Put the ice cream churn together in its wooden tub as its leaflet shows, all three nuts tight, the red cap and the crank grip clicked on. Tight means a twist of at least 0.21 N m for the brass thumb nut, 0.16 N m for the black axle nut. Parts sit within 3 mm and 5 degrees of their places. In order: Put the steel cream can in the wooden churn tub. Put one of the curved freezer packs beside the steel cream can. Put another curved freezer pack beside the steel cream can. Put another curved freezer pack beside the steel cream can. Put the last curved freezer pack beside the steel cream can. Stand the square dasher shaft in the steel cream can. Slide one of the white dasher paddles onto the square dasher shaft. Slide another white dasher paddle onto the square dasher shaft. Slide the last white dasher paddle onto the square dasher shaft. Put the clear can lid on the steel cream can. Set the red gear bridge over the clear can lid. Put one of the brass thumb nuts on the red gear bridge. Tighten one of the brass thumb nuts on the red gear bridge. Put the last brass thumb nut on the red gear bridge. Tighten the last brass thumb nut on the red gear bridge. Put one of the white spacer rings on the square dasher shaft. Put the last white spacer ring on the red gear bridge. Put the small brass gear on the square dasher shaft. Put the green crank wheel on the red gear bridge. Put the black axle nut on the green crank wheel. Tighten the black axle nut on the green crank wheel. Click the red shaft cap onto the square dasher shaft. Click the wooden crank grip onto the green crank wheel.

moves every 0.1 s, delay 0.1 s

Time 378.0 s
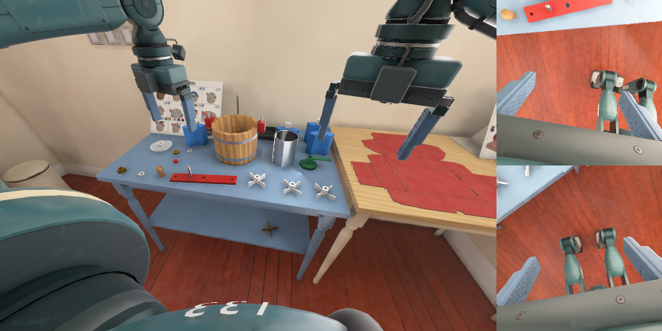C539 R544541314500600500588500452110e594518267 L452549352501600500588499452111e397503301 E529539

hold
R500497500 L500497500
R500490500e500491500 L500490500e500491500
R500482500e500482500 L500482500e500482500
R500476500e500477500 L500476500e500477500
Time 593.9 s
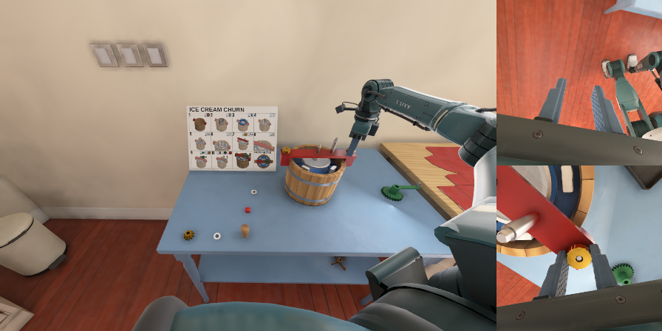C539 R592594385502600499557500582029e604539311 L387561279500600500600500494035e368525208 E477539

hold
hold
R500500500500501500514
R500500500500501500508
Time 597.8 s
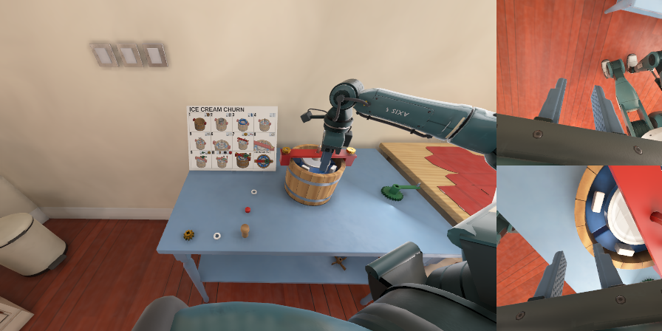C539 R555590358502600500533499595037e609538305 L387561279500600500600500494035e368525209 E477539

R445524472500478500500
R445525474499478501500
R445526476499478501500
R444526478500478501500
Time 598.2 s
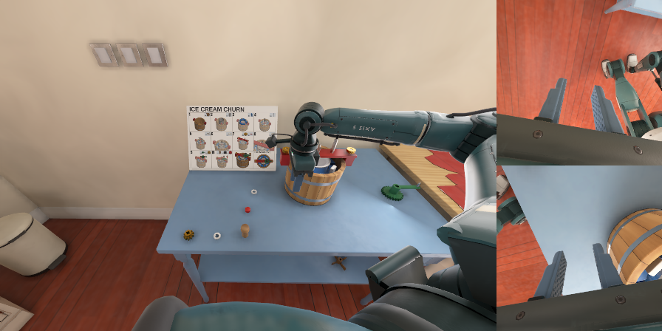C539 R531600346501600500500500600037e601538314 L387561279500600500600500494035e368525209 E477539

R443525479500478501500
R443525481500478500500e452505528
R443526483500478500500
R442525485500478501500
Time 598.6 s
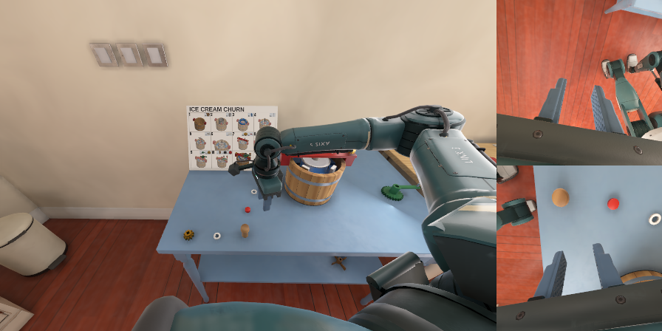C539 R507611337501600500468500595037e583541326 L387561279500600500600500494035e368525209 E477539

R444527487500479501500
R447531489500481501500
R452533491500483500500
R461532494500486500500
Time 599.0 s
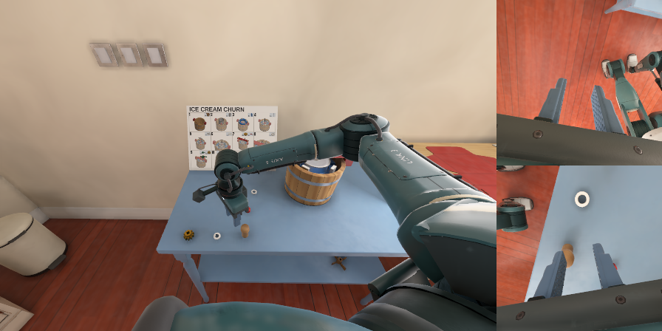C539 R483624331501600500441500581037e559548333 L387561279500600500600500494035e368525209 E477539

R472527497500490501500
R484519499500494501500
R491512500500497501500
hold
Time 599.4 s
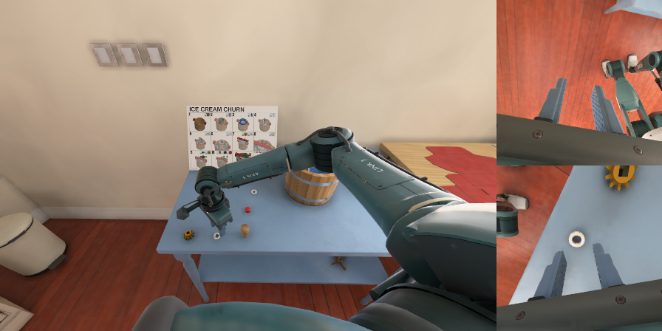C539 R473634330500600500431500572037e545555332 L387561279500600500600500494035e368525209 E477539

hold
hold
hold
R500501499
R499502498
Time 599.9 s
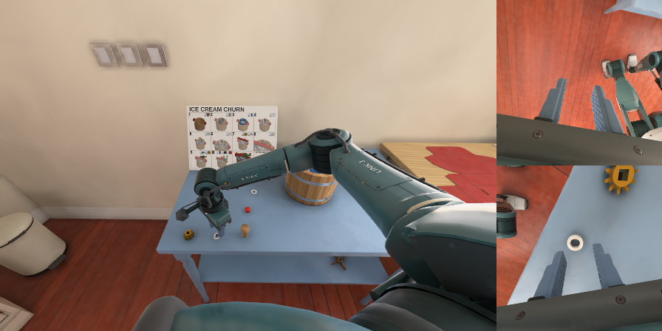C539 R472635330500600500431500572037e544556332 L387561279500600500600500494035e368525209 E477539

R499505497
R499507496501499499500
R499510496
R499511498
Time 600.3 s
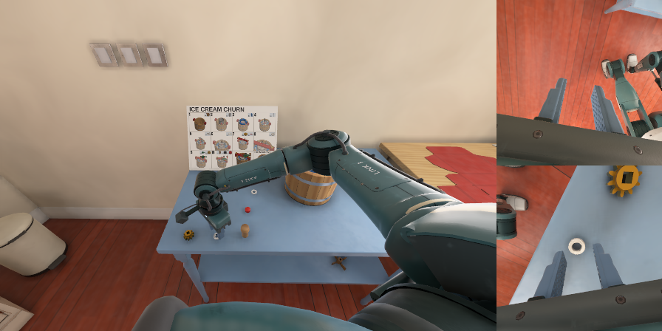C539 R472637328500600500430500572037e543557332 L387561279500600500600500494035e368525208 E477539

R500509499e498502499
R501506500500500500475e499500500
Re500500500
R500501500
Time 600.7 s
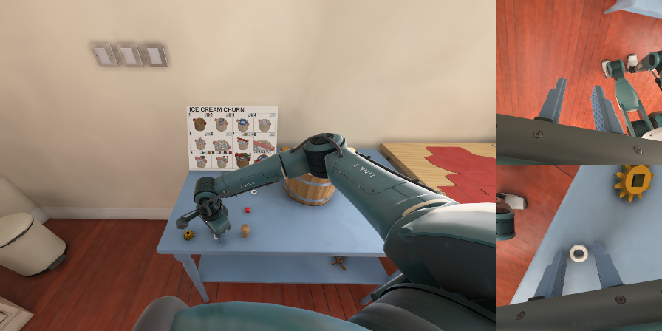C539 R472640328501600501430500571033e542558331 L387561279500600500600500494035e368525208 E477539

hold
hold
hold
R501499500
R504493502500502500500
